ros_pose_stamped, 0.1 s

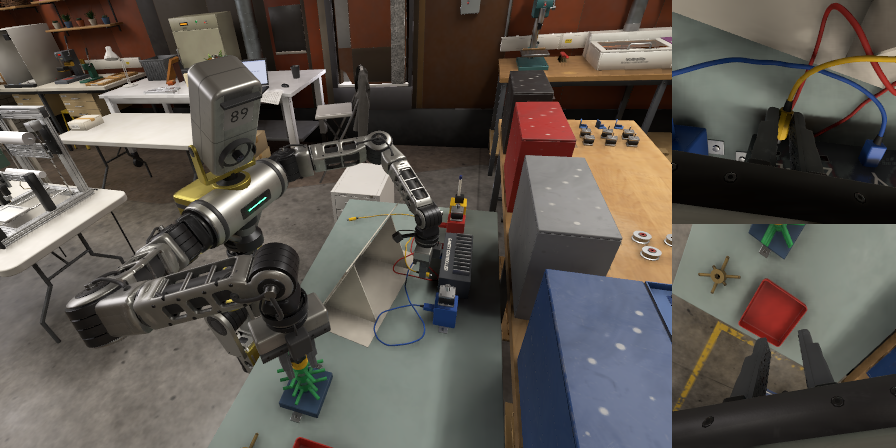R 469 -331 1196, 0 0 -100, 54 84 0, 30. L 504 234 933, -3 0 -100, -9 100 0, 12. Base. Camera 740 -583 1719, -45 69 -57, 87 49 -10
right_pose: {position: {x: 0.4693, y: -0.3308, z: 1.1963}, orientation: {x: 0.282, y: 0.959, z: 0.001, w: 0.002}}
right_gripper: {position: 0.0297}
left_pose: {position: {x: 0.5036, y: 0.2337, z: 0.9325}, orientation: {x: 0.047, y: -0.999, z: 0.001, w: 0.013}}
left_gripper: {position: 0.0123}
base: {forward: 0.0000, left: 0.0000, turn_left: 0.000}

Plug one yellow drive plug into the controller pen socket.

right_pose: {position: {x: 0.4694, y: -0.3309, z: 1.1965}, orientation: {x: 0.282, y: 0.959, z: 0.001, w: 0.002}}
left_pose: {position: {x: 0.5061, y: 0.2263, z: 0.9255}, orientation: {x: 0.086, y: -0.996, z: 0.002, w: -0.001}}
left_gripper: {position: 0.0001}
base: {forward: -0.0003, left: 0.0000, turn_left: 0.000}
